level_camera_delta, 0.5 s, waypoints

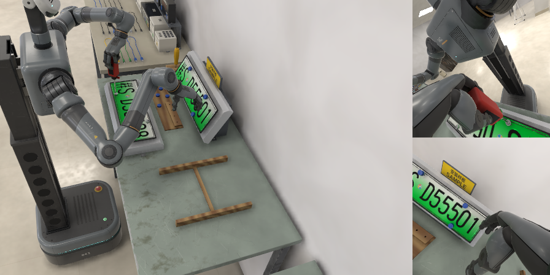R -7 943 1180, -3 100 9, 92 -1 38, 80, tips 17 -2 124, 28 95 125, 6 95 125, -17 95 121. L -378 956 1487, -2 100 -1, 40 1 92, 35, tips 18 -20 123, 26 -72 125, 6 -71 125, -14 -43 57. Base. Camera 1209, 6 69 72, 100 -9 0

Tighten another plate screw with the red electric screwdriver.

R500500500500500500499t500500500i500500500m500500500r500500500 L500512500500500500485t507447473i498529490m500527487r500500500 B500500500
